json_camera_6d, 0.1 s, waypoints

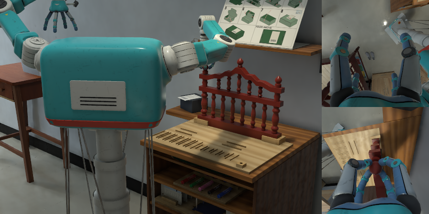R 218 -198 2117, -1 96 28, 99 3 -9, 25, tips 0 -18 122, 19 0 122, 0 20 123, -19 0 122. L -462 -362 1986, 1 96 29, 99 3 -11, 126, tips 0 73 123, 73 0 123, 0 -73 123, -73 0 123. Base. Camera 746, -1 -95 -30
{"right": {"position": [0.218, -0.198, 2.117], "rotation": [0.101, -0.279, 0.955, 0.995, 0.035, -0.095], "gripper": 0.025, "thumb": [0.000, -0.018, 0.122], "index": [0.019, 0.000, 0.122], "middle": [0.000, 0.020, 0.123], "ring": [-0.019, 0.000, 0.122]}, "left": {"position": [-0.462, -0.362, 1.986], "rotation": [0.111, -0.294, 0.949, 0.994, 0.025, -0.108], "gripper": 0.126, "thumb": [0.000, 0.073, 0.123], "index": [0.073, 0.000, 0.123], "middle": [0.000, -0.073, 0.123], "ring": [-0.073, 0.000, 0.123]}, "base": [0.000, 0.000, 0.000]}

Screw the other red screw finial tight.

{"right": {"position": [0.218, -0.199, 2.117], "rotation": [0.524, -0.237, 0.818, 0.852, 0.156, -0.501], "gripper": 0.011, "thumb": [0.000, -0.006, 0.116], "index": [0.001, 0.000, 0.113], "middle": [0.000, 0.001, 0.113], "ring": [-0.002, 0.000, 0.113]}, "left": {"position": [-0.462, -0.362, 1.986], "rotation": [0.110, -0.296, 0.949, 0.994, 0.026, -0.107], "gripper": 0.126, "thumb": [0.000, 0.073, 0.123], "index": [0.073, 0.000, 0.123], "middle": [0.000, -0.073, 0.123], "ring": [-0.073, 0.000, 0.123]}, "base": [0.000, 0.000, 0.000]}
